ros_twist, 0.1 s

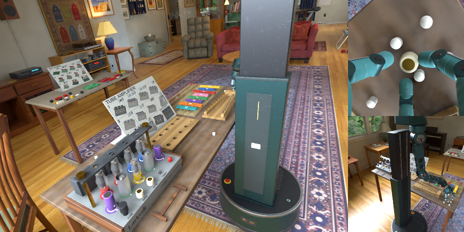R 364 252 40, 26 -2 -97, -88 -43 -22, 36, tips 0 -26 152, 22 13 153, -23 13 152. Base. Camera -1159 -187 627, 73 52 -45, 52 -84 -12

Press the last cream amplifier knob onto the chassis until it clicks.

twist: {linear: {x: 0.000, y: 0.000, z: 0.000}, angular: {x: 0.00, y: 0.00, z: 0.00}}
gripper: {position: 0.036}
thumb: {thumb_x: 0.000, thumb_y: 0.000, thumb_z: 0.000}
index: {index_x: 0.000, index_y: 0.000, index_z: 0.000}
middle: {middle_x: 0.000, middle_y: 0.000, middle_z: 0.000}
cmd_vel: {linear: {x: 0.000, y: 0.000}, angular: {z: 0.00}}
